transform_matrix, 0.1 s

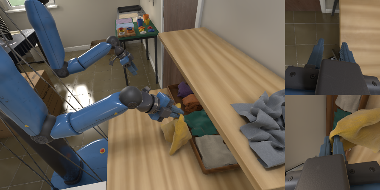R 581 -192 203, 79 10 -61, -57 -25 -78, 9. L 444 271 140, 46 -9 -88, -18 -98 0, 38. Base. Camera 417 -598 668, 5 76 -65, 99 -13 -8
right matrix: 0.228 -0.571 0.788 0.581 -0.963 -0.252 0.095 -0.192 0.145 -0.781 -0.608 0.203; gripper: 0.009
left matrix: 0.868 -0.175 0.465 0.444 -0.152 -0.984 -0.087 0.271 0.473 0.004 -0.881 0.140; gripper: 0.038
base: 0.000 0.000 0.000

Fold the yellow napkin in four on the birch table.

right matrix: 0.122 -0.543 0.831 0.598 -0.987 -0.158 0.042 -0.226 0.109 -0.825 -0.555 0.204; gripper: 0.006
left matrix: 0.868 -0.175 0.465 0.444 -0.153 -0.985 -0.086 0.271 0.472 0.004 -0.881 0.140
